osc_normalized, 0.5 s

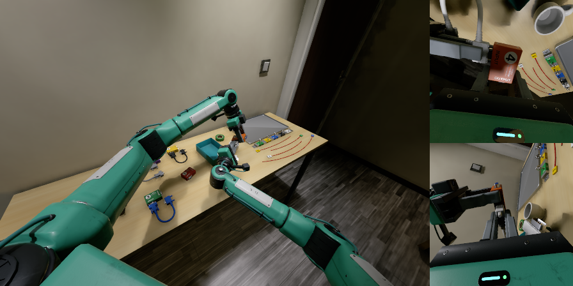R 710 137 155, 100 -3 3, 1 -41 -91, 14. L 758 108 177, 2 -42 -91, 100 0 2, 44. Camera 139 31 598, 75 27 -60, 34 -94 0

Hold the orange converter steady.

[-0.066, -0.002, 0.002, 0.004, 0.028, 0.024, 1.00, 0.037, 0.002, -0.002, 0.000, 0.000, 0.000, 0.43]
